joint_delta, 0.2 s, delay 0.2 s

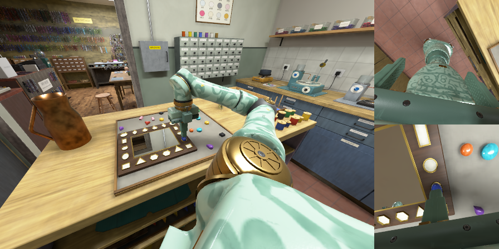R joints 110 105 -85 126 -133 137 13, 267 -475 1117, 0 0 -100, -67 -74 0, 0. L joints 148 23 -91 87 -95 141 -162, 337 90 1392, 0 0 -100, 0 -100 0, 110. Torso joints 368. Base. Head -68 32. Camera 90 -83 1427, 33 -79 -52, -92 -38 0

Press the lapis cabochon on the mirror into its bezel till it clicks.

R501505485505505479512500 B500500500 E501500
